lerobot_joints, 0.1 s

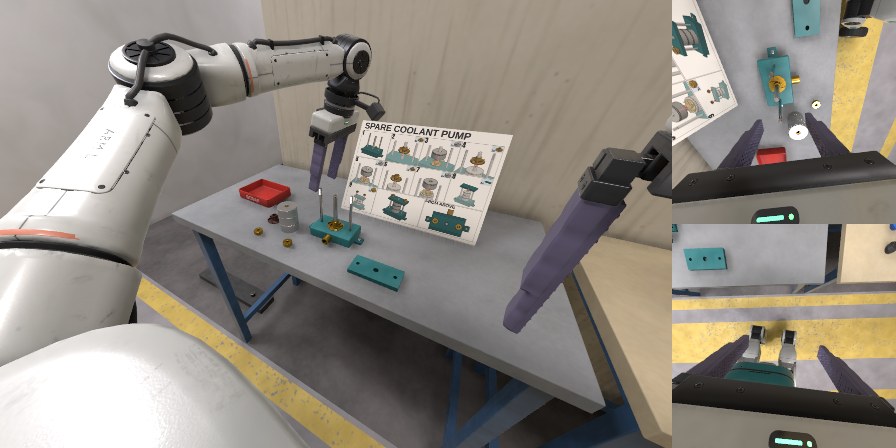R joints 125 24 -80 103 -52 104 -93, 318 -61 242, 0 0 -100, 0 -100 0, 128. L joints -54 141 57 63 104 -102 -65, 537 420 173, -4 25 -97, -98 -17 0, 78. Torso joints 280. Base. Camera 138 55 406, 64 52 -57, 63 -78 0
{"right_j1.pos": 125.1, "right_j2.pos": 23.7, "right_j3.pos": -79.9, "right_j4.pos": 102.7, "right_j5.pos": -52.1, "right_j6.pos": 104.2, "right_j7.pos": -93.1, "right_grip.pos": 100, "left_j1.pos": -53.7, "left_j2.pos": 140.6, "left_j3.pos": 57.1, "left_j4.pos": 62.9, "left_j5.pos": 104.4, "left_j6.pos": -102.2, "left_j7.pos": -65.3, "left_grip.pos": 61, "t1.pos": 279.8, "forward.pos": 0.0, "left.pos": 0.0, "turn_left.pos": 0.0}

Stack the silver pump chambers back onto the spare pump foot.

{"right_j1.pos": 125.2, "right_j2.pos": 23.7, "right_j3.pos": -79.9, "right_j4.pos": 102.6, "right_j5.pos": -52.0, "right_j6.pos": 104.2, "right_j7.pos": -93.1, "right_grip.pos": 100, "left_j1.pos": -49.4, "left_j2.pos": 131.4, "left_j3.pos": 53.3, "left_j4.pos": 63.1, "left_j5.pos": 109.0, "left_j6.pos": -99.6, "left_j7.pos": -73.1, "left_grip.pos": 62, "t1.pos": 279.9, "forward.pos": 0.0, "left.pos": 0.0, "turn_left.pos": 0.0}
